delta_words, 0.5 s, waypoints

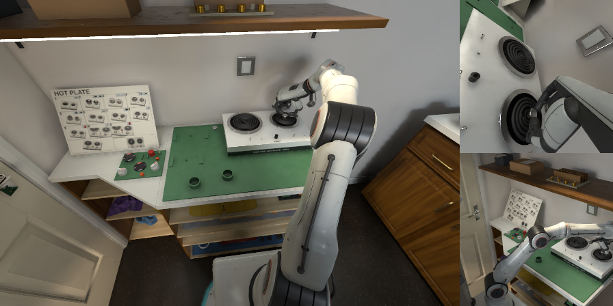R 291 524 788, 17 96 24, -84 2 54, 9, tips 25 44 155, 25 85 158, 9 64 88, -14 61 80, -31 60 72. Base. Head -7 46. Camera 631, 0 72 70, 100 0 0

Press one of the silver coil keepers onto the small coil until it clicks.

R right 2 down 4 tipaway 4 cw 1 tipleft 3 close 9t502510496i502490495m500500500r500500500l501499500 B500500500
